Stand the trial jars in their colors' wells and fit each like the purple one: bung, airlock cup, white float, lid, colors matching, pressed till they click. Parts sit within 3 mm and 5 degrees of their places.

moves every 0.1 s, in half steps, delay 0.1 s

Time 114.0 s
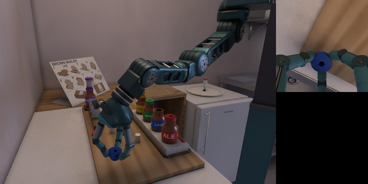C516 R482573364493600498593507536033t500476652i521512652m477513652e549516418

R501454502e500452500
R500452500e499452498
R500454500e499452498
R500454500e499452498
R501456502e500452500
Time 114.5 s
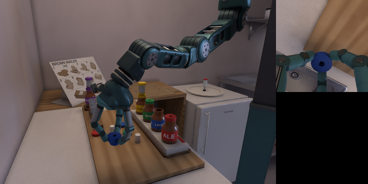C516 R482560364493600498593507536033t500476652i521512652m477513652e549504418

R501462502i473486484m529482482e500452500
R501476502e497464499
R502490499e498484496
Ri473486484m529482482
Ri473486484m529482482
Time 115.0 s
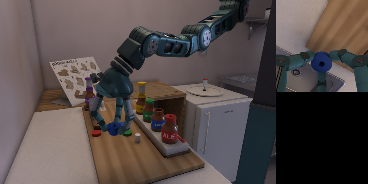C516 R482556364493600498593507536033t500476652i521512652m477513652e549497418

R498496501500500500500i473486484m529482482
R500498500i473486484m529482482
R502498504i473486484m529482482
R510496515i473486484m529482482
R521496530500502500500i473486484m529482482
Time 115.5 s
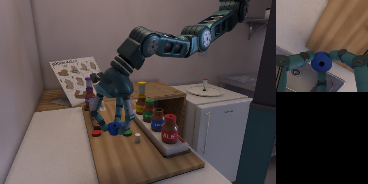C516 R483556366493600498593507536033t500476652i521512652m477513652e550500419

R533498548i473486484m529482482
R543498563500504500500t500525488i470485481m533480479
R552500576t500528485i466483477m536478475
R561500588502506499500t500530483i463481474m539477471
R565500595502506499500i464481474m539477471
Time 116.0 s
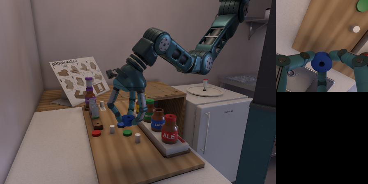C516 R494556382493600498594507533033t500476652i520512652m477513652e560524430

R567500595501506497500i464481474m539477471
R567500595501506497500i464482474m539477471
R567500595502506499500i464482474m538477471
R564502593502506499500i464482474m538477471
R562504589i464482474m539477471
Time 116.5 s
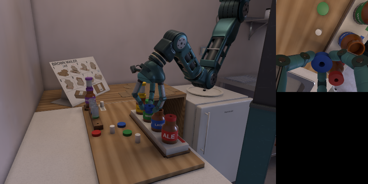C516 R513556409493600498596507527033t500477652i520512652m477514652e573540445

R551508573502504499500i464482474m539477471
R534512550t499529484i464482474m538477471
R517510527t499529484i464482474m538477471
Rt499524488i470486481m533480478
R500502500t499521491i473488485m529482482
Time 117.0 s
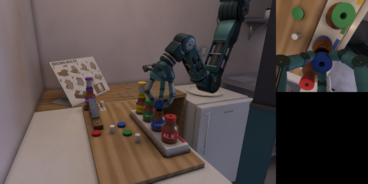C516 R520558418493600499596507526033t500477652i520512652m477514652e580546453

Rt499521490i473488484m530481481
Rt499521490i473488484m530481481
R498500501t499522490i473488485m530481481
R496504500t499522490i473488485m530481481
R494508501t499522490i473488485m530481481
R496510500t499522490i473489485m530481481
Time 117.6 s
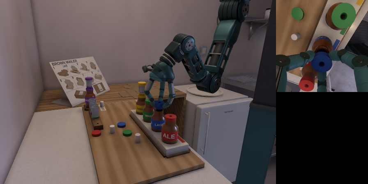C516 R519558418493600499596507526033t500476652i520512652m477513652e580546453

R500512500t499522490i473489485m530481481
R500512500t499522490i473489485m530481481
R500510500t499522490i473489485m530481481
R500510500t499522490i473489485m530481481
R500512500t499522490i473489485m530481481
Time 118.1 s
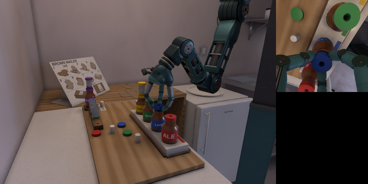C516 R519561418493600499596507526033t500476652i520512652m477513652e581546454

R500512500t499522490i473489485m530481480
R500512500t499522490i473489485m530481480
R501512502t499521490i473489485m530481480
R501516502t499525488i470487482m533479478
R500520500t499528485i467485478m536477474
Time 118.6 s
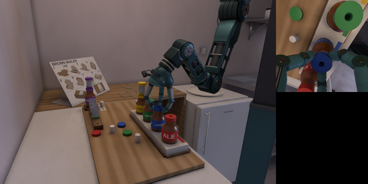C516 R519563418493600498596508526033t500476652i520512652m477513652e582547455

R500524500501502497500t499530483i464483475m539476470
R500528500t500531483i465480474m538478474
R500530500
R500536500t500530483m538478474
R494502497500500500500
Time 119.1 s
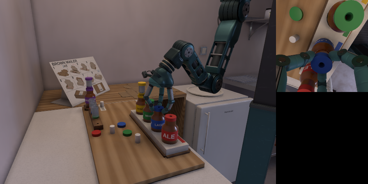C516 R519564418492600498596509525032t500477652i520511651m477513651e582547455

hold
R494506497
hold
hold
hold
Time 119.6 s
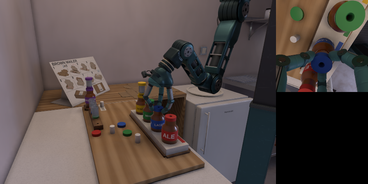C516 R519563418492600497596508526032t500477652i520511651m476514652e582547455

R496504497t500527485i468482478m536479477
Rt500513494i484491492m518490492
Rt500499500i499500500m500500501
Rt500499500i501500500m499500500
R497504499t500499500m499501500
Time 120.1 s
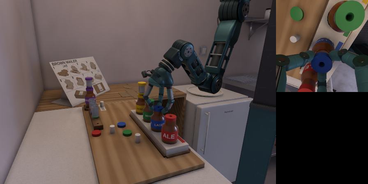C516 R518563418492600497596508525036t500474652i522513651m475514653e582547455

R497500499t500499500i501500500m499501500
R499484498t500496500i502501500m498501500
R502464499500502500500t500493500i506503500m496502500
R508444502500506500500i507504501m496502500
R509434509500512500500m498501500
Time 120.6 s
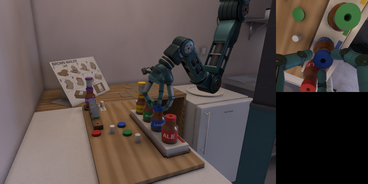C516 R519557418492600498597508524047t500468652i527515652m471517652e579545453

R489444517501514502500i502501501
R460464524501514502500t500499501
R425486529501512502500
R402498533500510500500
R392510536500508500500
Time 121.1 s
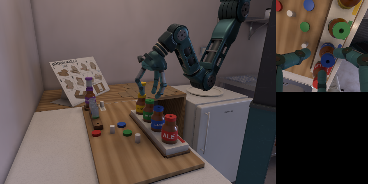C516 R506549424491600499599509513051t500467653i529517653m470517653e568540451

R390516537499508503500
R392520536499508503500
R394522535499508503500
R394528535500510504500
R393534537500512504500
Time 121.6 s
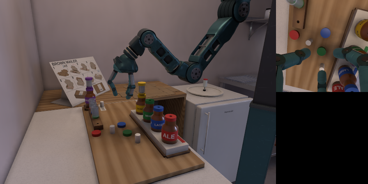C516 R478554433490600500599510505051t500466653i529517653m470517653e554532454

R396538538499514503500
R399540541499516503500
R406544541500520504500
R417546540500520504500
R443542529500516504500
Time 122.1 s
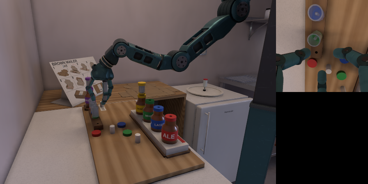C516 R451566445489599501599511488051t500466653i529517653m470517653e540518457

R467532518502512504500
R486520508501506502500
hold
hold
hold
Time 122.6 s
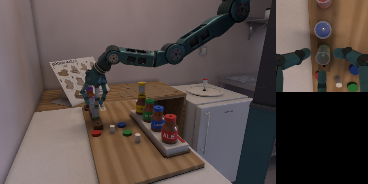C516 R448569446489599502598512484051t500466653i529517653m470517653e537514457

R500514500t500504500i497498500m503499500
R500526500t500506500i495497500m504497500
R500526500t500506500
R500518500t500506500i495497500m504497500
Rt500506500i495497500m504497500
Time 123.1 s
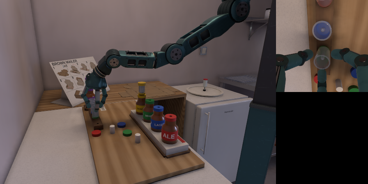C516 R448574446489599502598512485039t500473653i524514653m475515653e537513457

Rt500506500i495497500m504497500
Rt500506500i495497500m505497500
Rt500506500i495497500m505497500
Rt500502499i498499499m501499499
Rt500511495i487492493m513492493
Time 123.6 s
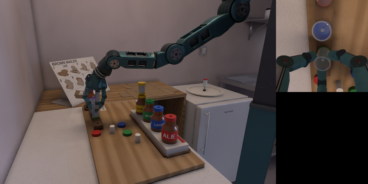C516 R449574446488599502598512485029t500479654i519511653m478512653e537513457

Rt500520489i475486484m525486485
R500498500t500526485i468482477m533481478
R500484500
R502464499
R504436500t500523487
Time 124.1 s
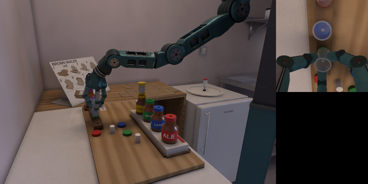C516 R449569446488599502598512485024t500482651i518510652m479512652e537514457

R512418498500502500500
R534416495500504500500
R557426492500504500500
R578440490500504500500
R593454486501504497500
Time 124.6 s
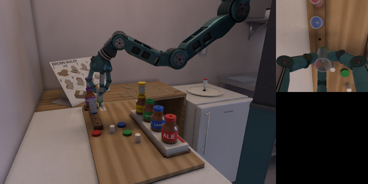C516 R459551445487599502597513482024t500482651i518510652m479512652e543521456

R600464487501502497500
R602468486
R603470488501498497500
R605472489501496497500i469484478m533482478
R605478489501496497500i469484478m533482478
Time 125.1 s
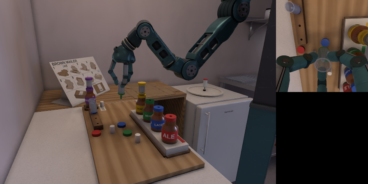C516 R488542441487599502598513483024t500482651i518510651m479512652e555532454

R605484489501496497500i469484479m533482478
R599492490i469484479m533482478
R590500490i469484479m533482478
R566510492i469484479m533482478
R541514496i469484479m533482478
